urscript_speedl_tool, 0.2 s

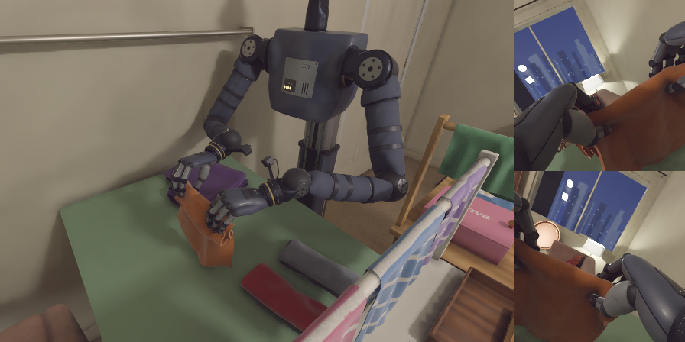R -183 449 600, -29 78 -56, -61 -60 -52, 12, tips 16 35 124, 21 63 126, 4 62 126, -13 58 122, -28 57 109. L -93 449 492, -63 78 -9, 69 60 41, 8, tips 18 -32 125, 22 -57 127, 4 -54 128, -13 -48 122, -27 -49 109. Base. Camera 1441, 1 53 85, 100 -3 0

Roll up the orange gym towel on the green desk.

speedl(in_tool([-0.017, 0.056, 0.069, -0.25, -0.03, -0.09]), a=5) # right
rq_move(255) # right
set_thumb([0.000, -0.007, 0.002]) # right
set_index([0.000, 0.005, 0.003]) # right
set_middle([-0.002, 0.005, 0.005]) # right
set_ring([0.000, 0.000, 0.000]) # right
set_little([0.000, 0.000, 0.000]) # right
speedl(in_tool([-0.031, -0.056, 0.061, 0.25, 0.04, 0.12]), a=5) # left
rq_move(255) # left
set_thumb([0.000, 0.000, 0.000]) # left
set_index([0.000, 0.000, 0.000]) # left
set_middle([0.000, 0.000, 0.000]) # left
set_ring([0.000, 0.000, 0.000]) # left
set_little([0.000, 0.000, 0.000]) # left
set_base([0.000, 0.000, 0.00])
